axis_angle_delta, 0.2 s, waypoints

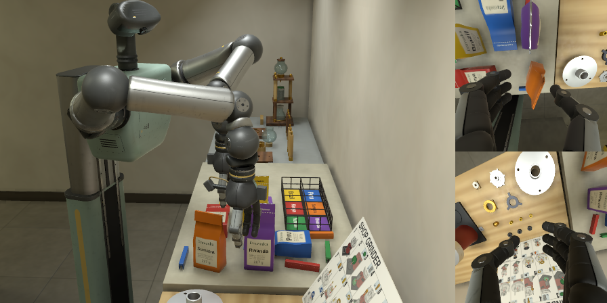R 541 -357 265, 0 0 -100, 0 100 0, 38, tips 0 -29 145, 23 27 147, 0 27 147, -23 27 147. L 409 -93 235, 1 -1 -100, 12 -99 1, 66, tips 0 42 145, 23 -42 147, 0 -42 147, -23 -42 147. Base. Camera 844 -1321 821, -31 89 -32, 95 33 -1

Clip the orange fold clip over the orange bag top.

right position: 0.0 0.1 0.0; rotation: -0.74 -0.67 0.06 0.1; gripper: 3.8; thumb: 0.0 0.0 0.0; index: 0.0 0.0 0.0; middle: 0.0 0.1 0.0; ring: 0.0 0.1 0.0
left position: 5.3 3.5 3.0; rotation: 0.00 0.00 1.00 15.5; gripper: 8.9; thumb: 0.0 1.3 0.0; index: 0.0 -1.2 0.0; middle: 0.0 -1.2 0.0; ring: 0.0 -1.2 0.0
base: 0.0 0.0 0.0
